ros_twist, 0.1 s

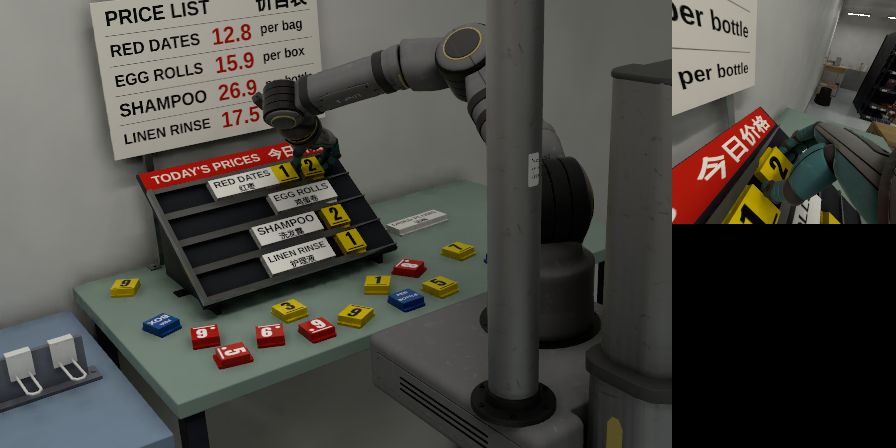R 643 -13 155, 57 0 -82, 1 -100 0, 35, tips 14 15 104, 18 63 105, 4 63 105. Base. Camera -640 706 574, 81 -48 -34, -53 -84 -7

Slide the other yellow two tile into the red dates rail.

twist: {linear: {x: 0.002, y: 0.019, z: 0.000}, angular: {x: 0.00, y: 0.00, z: 0.00}}
gripper: {position: 0.020}
thumb: {thumb_x: 0.000, thumb_y: 0.000, thumb_z: 0.000}
index: {index_x: -0.003, index_y: 0.009, index_z: 0.004}
middle: {middle_x: 0.000, middle_y: 0.000, middle_z: 0.000}
cmd_vel: {linear: {x: 0.000, y: 0.000}, angular: {z: 0.00}}
